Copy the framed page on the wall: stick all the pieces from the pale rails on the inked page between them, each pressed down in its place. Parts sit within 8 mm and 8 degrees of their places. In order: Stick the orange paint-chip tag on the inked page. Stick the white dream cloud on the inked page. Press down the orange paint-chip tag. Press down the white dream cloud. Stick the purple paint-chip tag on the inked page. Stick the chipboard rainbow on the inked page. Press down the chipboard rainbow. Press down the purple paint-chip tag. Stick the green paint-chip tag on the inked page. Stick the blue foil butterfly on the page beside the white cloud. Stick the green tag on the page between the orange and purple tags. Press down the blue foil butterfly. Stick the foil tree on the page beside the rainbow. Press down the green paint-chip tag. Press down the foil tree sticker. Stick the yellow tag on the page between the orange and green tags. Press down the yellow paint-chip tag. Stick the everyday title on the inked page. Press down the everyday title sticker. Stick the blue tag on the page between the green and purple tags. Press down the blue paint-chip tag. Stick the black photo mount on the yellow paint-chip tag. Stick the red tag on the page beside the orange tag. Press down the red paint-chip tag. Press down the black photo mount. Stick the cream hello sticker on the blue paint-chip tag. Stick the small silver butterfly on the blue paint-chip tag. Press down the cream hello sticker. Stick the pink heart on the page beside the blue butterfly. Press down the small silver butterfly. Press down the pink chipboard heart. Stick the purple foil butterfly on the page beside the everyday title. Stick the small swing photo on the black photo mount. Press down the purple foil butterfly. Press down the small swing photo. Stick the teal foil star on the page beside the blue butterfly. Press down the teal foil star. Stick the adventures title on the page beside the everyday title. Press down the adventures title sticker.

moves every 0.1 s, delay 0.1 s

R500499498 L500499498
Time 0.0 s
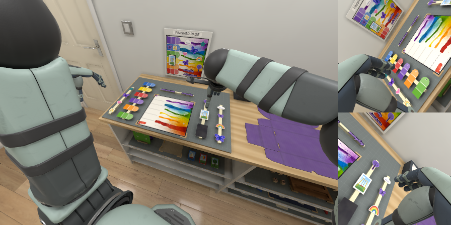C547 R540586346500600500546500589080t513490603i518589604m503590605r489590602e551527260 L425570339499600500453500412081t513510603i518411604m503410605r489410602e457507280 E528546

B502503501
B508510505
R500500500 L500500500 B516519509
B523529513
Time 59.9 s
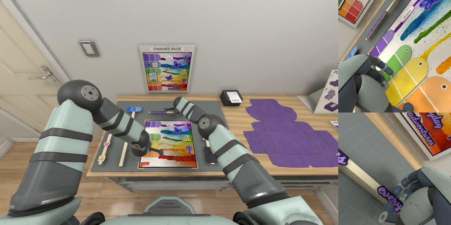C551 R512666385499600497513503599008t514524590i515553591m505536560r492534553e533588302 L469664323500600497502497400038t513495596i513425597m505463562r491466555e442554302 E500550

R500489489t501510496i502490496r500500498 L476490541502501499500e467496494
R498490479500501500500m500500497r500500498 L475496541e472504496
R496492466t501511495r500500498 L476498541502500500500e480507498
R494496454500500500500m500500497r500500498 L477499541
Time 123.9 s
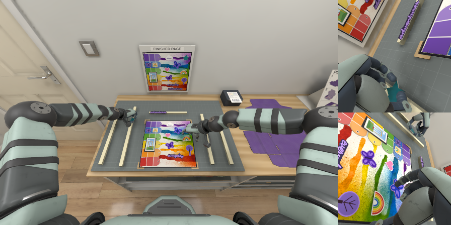C551 R528652330501600499414501551048t513498604i512581604m505537562r492534555e598563287 L442662365501600503458503409012t514479591i514445592m505463554r492465549e409565295 E500550

R551493500500513500500 L554499496499500500500
R550493501501513500500 L554500496
R551493501500512500500 L554500497e535508512
R551493501500512500500 L554499497
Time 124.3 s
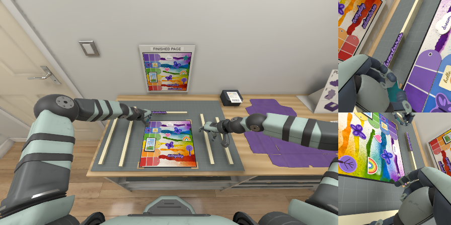C551 R551649331501600500426501567048t513498604i512581604m505537562r492534555e611564272 L466662364501600502458502409012t514479591i514445592m505463554r492464548e423564301 E500550

R549493501500513500500 L553499497499500500500
R539494500500513500500 L554499496
R526496500500511500500 L554499496
R512497500500507499500 L553500497
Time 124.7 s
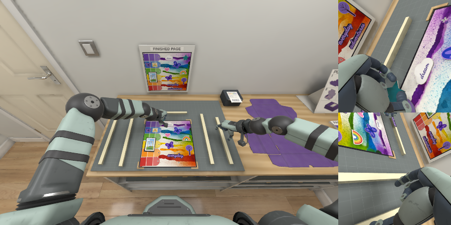C551 R572647332500600500440500580048t513498604i512581604m505537562r492534555e618566259 L490662363501600501458501409012t514479591i514445592m505463554r492464548e439567305 E500550

L553500497500500500500
L552504497
L550508497500500500500
L539509497499500501500
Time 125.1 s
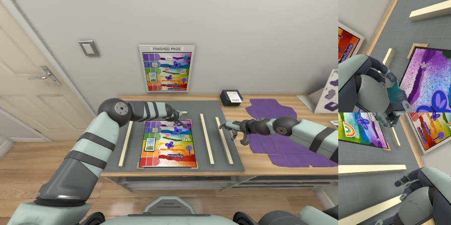C551 R575646332500600500445501584048t513498604i512581604m505537562r492534555e619566257 L514663362500600501458501409012t514479591i514445592m505463554r492464548e459572304 E500550

L526508497
R499499499 L512504498
hold
hold
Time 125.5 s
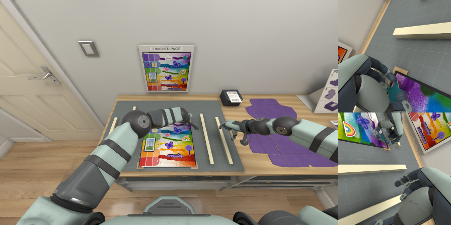C551 R574646332500600500445501583048t513498604i512581604m505537562r492534555e618566257 L527666362499600499458499409012t514479591i514445592m505463554r492464548e471580300 E500550

hold
L499499499
hold
R498499499
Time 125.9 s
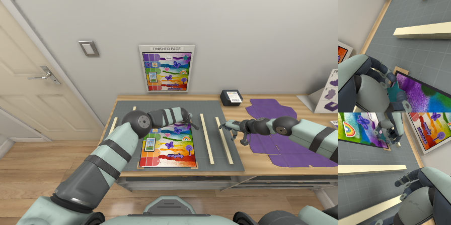C551 R575646332500600500445501583048t513498604i512581604m505537562r492534555e619566257 L527666362500600500458500409012t514479591i514445592m505463554r492464548e471580300 E500550

hold
hold
hold
hold
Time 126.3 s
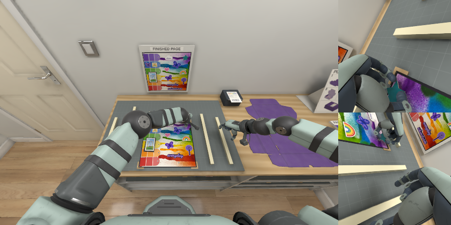C551 R574646332500600500445501583048t513498604i512581604m505537562r492534555e618566257 L527666362500600500458500409012t514479591i514445592m505463554r492464548e471580300 E500550

L498504498500502499500
L498509497
L498510498500501500500
L499507499t501496498i501504498
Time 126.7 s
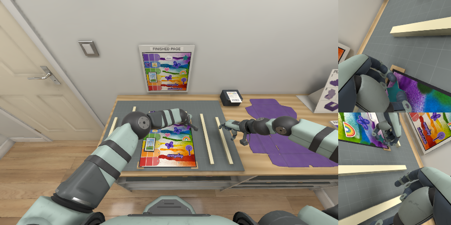C551 R574646332500600500445501583048t513498604i512581604m505537562r492534555e618566257 L527669361500600500456500410012t514479591i514445592m505463554r492464548e471581300 E500550

Lt500499499i500501499
Lt500501500i500500501
Li500499500
R499499499
Lt500502500i500497500
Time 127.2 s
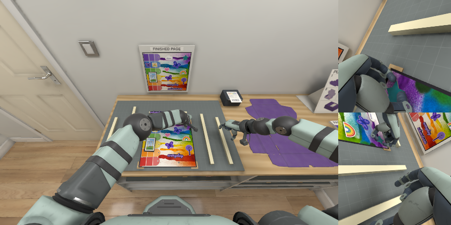C551 R574646332500600499445501583048t513498604i512581604m505537562r492534555e618566257 L527670362500600500456500410013t514479591i515445591m505463554r492464548e471583300 E500550

Lt499504500i499495501
Lt499505500i499495501
Li499495501
hold
Lt500500501i499496502
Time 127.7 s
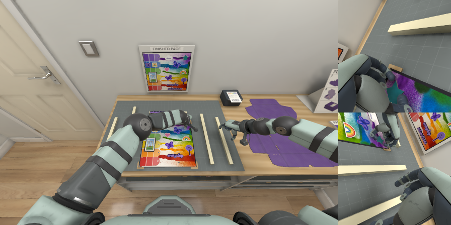C550 R574646332500600500445501583048t513498604i512581604m505537562r492534555e619566257 L527670362500600500456500410020t513484591i514441591m505463554r492464548e471583300 E500550

Lt500499500i499497501m500501509r500502508
L498500498500501500500t500498500i500501500
L497496498498507502500t501494498i501505498m500500505r500501504
L496493497495513504500t500498500i500500501m500499502r500500502
L491492493494516504500i500498501m500500501
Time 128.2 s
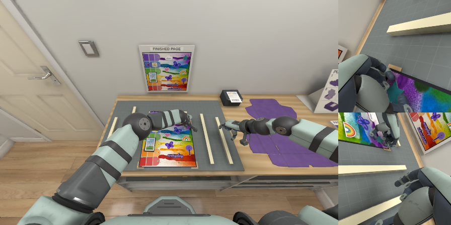C551 R574646332500600500445501583048t513498604i512581604m505537562r492534555e618566257 L527670361499600499452498412016t514482590i514442591m505464562r492466555e471582300 E500550

L487495489494515504500
L490501492496509502500
L495507497
L499507498
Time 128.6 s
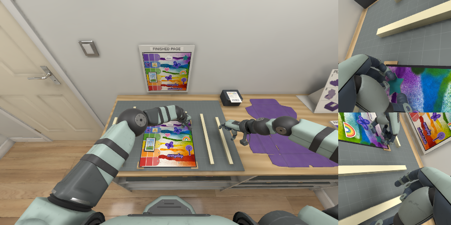C551 R574646332500600500445501583048t513498604i512581604m505537562r492534555e619566257 L523668358493599491436489424017t514481591i514440592m505464562r492466556e468579301 E500550

L499504498500500500500
L498498497502500498500
L497491497504499497500t500502500i499497502e487494506
L492485502504493497500i499497501e487489505
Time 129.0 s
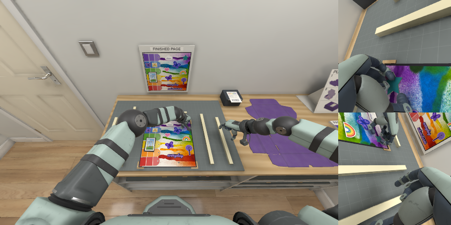C550 R574646332500600500445501583048t513498604i512581604m505537562r492534555e618566257 L523669359494600493435491424017t514481591i514440591m505464562r492466556e467579302 E500550

L484483507502487499500e490489504
L472485514501485500500e486491504
L462489520501485499500i500500499e481494504
L456493524501484499500
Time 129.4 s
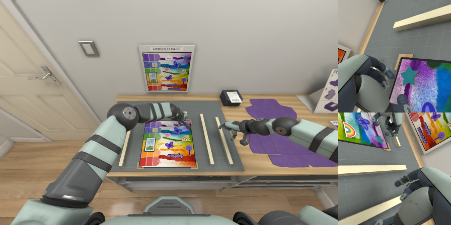C551 R574646332500600500445501583048t513498604i512581604m505537562r492534555e618566257 L516663362497600496448495415020t513483591i513438592m505464562r492466556e460574304 E500550

L454498525501484500500
L454499525501484500500
L455499524502485500500
L456499524502485500500
